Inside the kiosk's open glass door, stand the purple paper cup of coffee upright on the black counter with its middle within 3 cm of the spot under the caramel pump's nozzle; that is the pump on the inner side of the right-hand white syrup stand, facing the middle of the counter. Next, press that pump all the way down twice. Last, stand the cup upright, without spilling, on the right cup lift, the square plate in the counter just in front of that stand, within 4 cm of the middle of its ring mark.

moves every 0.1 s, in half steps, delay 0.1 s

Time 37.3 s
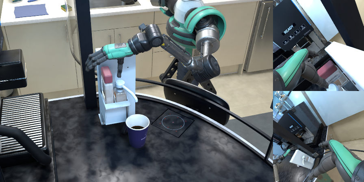C535 R466609640533536413406518471096t515488623i521606624m504606625r487607622l472604602e488657738 L477649500460592497591540510096t515512623i521398626m504394625r487393622l472395602e575666533

hold
hold
hold
hold
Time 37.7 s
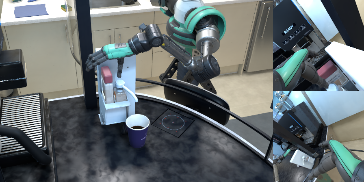C535 R466609640533536413406518471096t515488623i521606624m504606625r487607622l472604602e488657738 L477649500460592497591540510096t515512623i521398626m504394625r487393622l472395602e575666533

hold
hold
hold
hold
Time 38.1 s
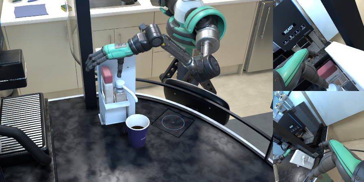C535 R466609640533536413406518471096t515488623i521606624m504606625r487607622l472604602e488657738 L477649500460592497591540510096t515512623i521398626m504394625r487393622l472395602e575666533

hold
hold
hold
hold
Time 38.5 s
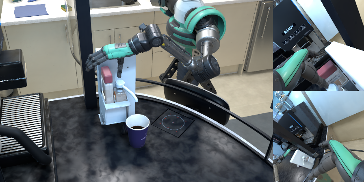C535 R466609640533536413406518471096t515488623i521606624m504606625r487607622l472604602e488657738 L477649500460592497591540510096t515512623i521398626m504394625r487393622l472395602e575666533

hold
hold
hold
hold
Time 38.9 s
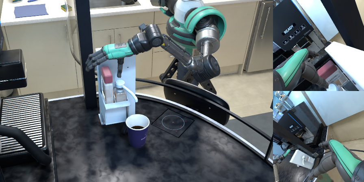C535 R466609640533536413406518471096t515488623i521606624m504606625r487607622l472604602e488657738 L477649500460592497591540510096t515512623i521398625m504394625r487393622l472395602e575666533

hold
hold
hold
hold
